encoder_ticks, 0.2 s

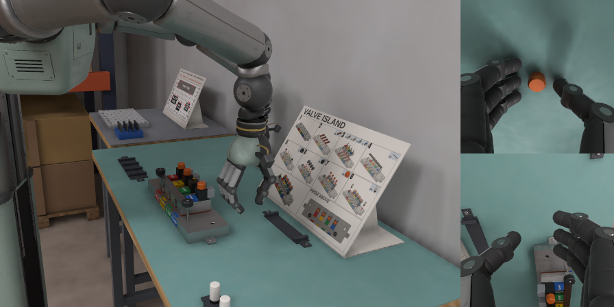R joints 103 48 -119 102 -69 5 -57, 522 -294 157, 0 0 -100, -94 -34 0, 39, tips 0 -29 145, 23 27 147, 0 27 147, -23 27 147. L joints 84 25 -127 50 -55 20 -126, 645 332 18, -1 0 -100, 36 -93 -1, 37, tips 0 28 145, 23 -26 147, 0 -27 147, -23 -27 146. Torso joints 866. Base. Camera 399 -1098 534, 10 94 -32, 100 -9 4
3223,2593,694,3207,1259,2100,1398,39,0,-29,145,23,27,147,0,27,147,-23,27,147,3005,2336,603,2616,1422,2273,612,37,0,28,145,23,-26,147,0,-27,147,-23,-27,146,866,0,0,2048

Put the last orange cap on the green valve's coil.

3223,2592,694,3207,1259,2100,1398,39,0,-29,145,23,27,147,0,27,147,-23,27,147,3005,2336,603,2616,1422,2273,612,22,0,20,145,23,-18,147,0,-18,147,-23,-19,146,866,0,0,2048
